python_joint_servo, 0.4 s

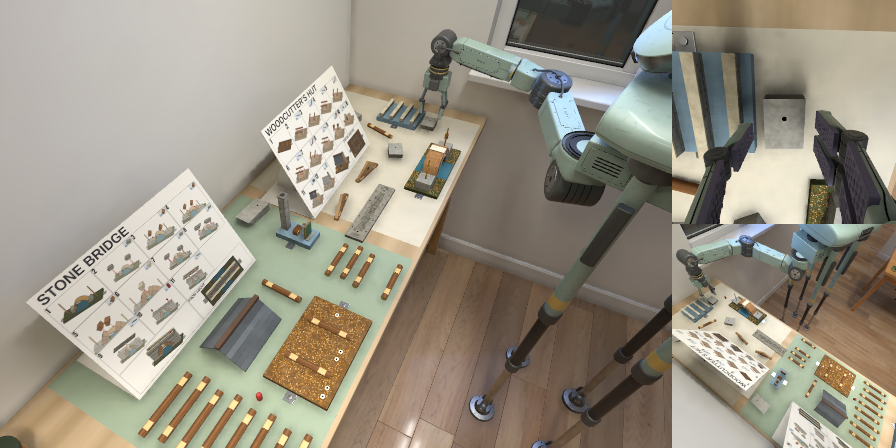R joints 59 98 -85 71 -84 98 85, 793 -241 70, 0 0 -100, -95 -31 0, 60. Torso joints 592. Base. Camera 102 983 887, 48 -50 -72, -72 -69 0
arm.servo_j([1.031, 1.714, -1.480, 1.245, -1.459, 1.706, 1.487])
arm.gripper.move(0.060)
torso.move(0.592)
base.move(0.000, 0.000, 0.000)

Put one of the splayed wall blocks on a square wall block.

arm.servo_j([1.042, 1.672, -1.512, 1.271, -1.488, 1.660, 1.495])
arm.gripper.move(0.038)
